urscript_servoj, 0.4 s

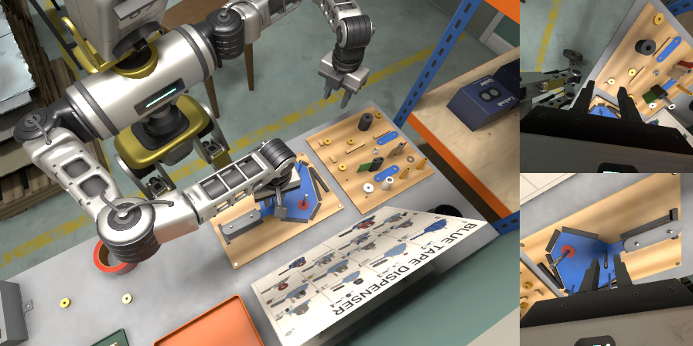R joints 96 -3 -101 86 -83 81 -72, 376 88 928, -1 -3 -100, -35 -93 3, 26. L joints 85 97 -74 127 97 -99 -49, 289 390 1005, 0 0 -100, 99 17 0, 42. Torso joints 407. Base. Camera 598 -114 1659, -37 27 -89, 65 76 -3
servoj([1.6759, -0.0491, -1.7612, 1.4991, -1.4435, 1.4149, -1.2543]) # right
rq_move(195) # right
servoj([1.4904, 1.6850, -1.2911, 2.2161, 1.7001, -1.7234, -0.8575]) # left
rq_move(157) # left
set_torso([0.407])
set_base([0.000, 0.000, 0.0000])

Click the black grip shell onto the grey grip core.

servoj([1.7046, -0.0341, -1.7371, 1.5143, -1.4204, 1.4398, -1.2594]) # right
rq_move(149) # right
servoj([1.4908, 1.6854, -1.2906, 2.2171, 1.7005, -1.7238, -0.8568]) # left
set_base([0.000, 0.000, -0.0002])
